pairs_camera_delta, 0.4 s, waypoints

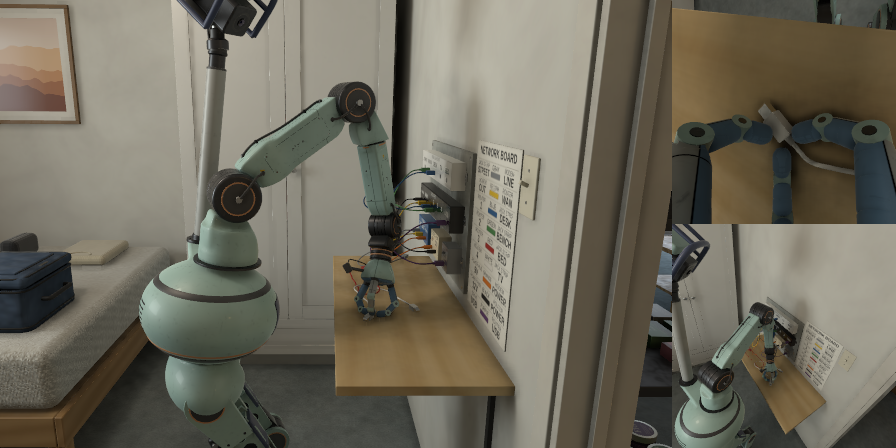R 98 244 1329, -15 95 -26, 25 29 92, 21, tips 0 -21 132, 18 7 131, -14 6 132. Base. Camera 1344, 1 -97 -23

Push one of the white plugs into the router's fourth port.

position x=+1 y=+4 z=+3 rotation rx=-0.1 ry=+0.0 rz=+0.0 grip=-2 thumb thumb_x=+0 thumb_y=-1 thumb_z=+0 index index_x=+1 index_y=+4 index_z=+1 middle middle_x=+6 middle_y=-1 middle_z=+1 | base forward=+0 left=+0 turn_left=+0.0
